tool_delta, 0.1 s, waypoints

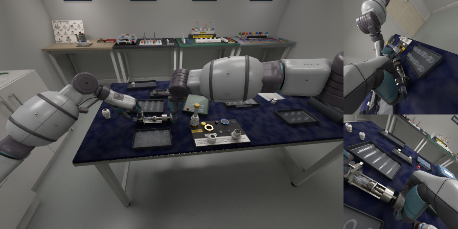R 12 470 541, 1 99 -15, -3 15 99, 29, tips 22 23 153, 22 91 154, 9 54 89. L -196 445 513, 11 95 27, -99 13 -3, 18, tips 21 -32 153, 23 -85 155, 9 -55 93. Base. Head -1 40. Camera 505, 0 64 77, 100 0 0

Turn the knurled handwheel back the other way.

R500498506441500500485t502528494i504476494m500500493 L504504521496502501497t500501500i502504499m500500500 B500500500 E499500
